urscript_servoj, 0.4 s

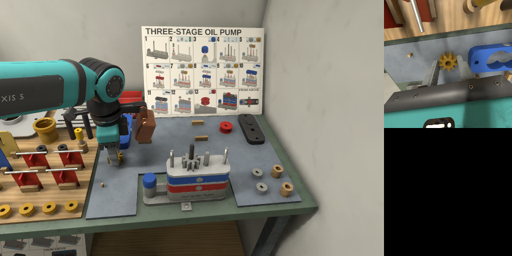R joints -16 -8 117 0 71 47, 539 133 26, 0 0 -100, 52 85 0, 40. Camera 337 -333 512, 57 53 -63, 71 -70 5
servoj([-0.2726, -0.1423, 2.0441, -0.0024, 1.2340, 0.8258])
rq_move(162)

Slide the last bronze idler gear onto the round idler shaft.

servoj([-0.2702, -0.1470, 2.0280, -0.0026, 1.2558, 0.8233])
rq_move(183)
